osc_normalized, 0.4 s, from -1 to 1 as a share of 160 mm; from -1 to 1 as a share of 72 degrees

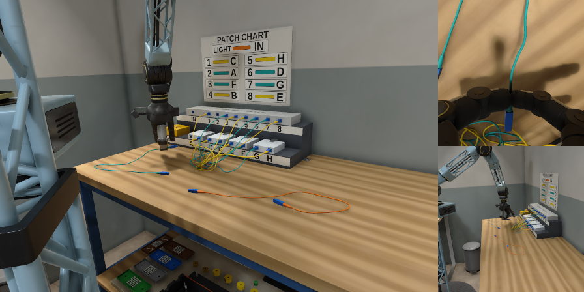R 641 -263 63, 6 0 -100, 100 -5 6, 0, tips 0 -11 158, 30 108 170, 0 8 160, -30 108 170. Base. Camera -366 -271 347, 94 -19 -28, -21 -98 -4

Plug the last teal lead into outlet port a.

[0.223, -0.093, 0.190, 0.033, -0.004, 0.218, 1.00, 0.000, 0.000, 0.000, 0.000, -0.036, 0.023, 0.000, -0.008, -0.004, 0.000, -0.024, 0.013, 0.000, 0.000, 0.000]
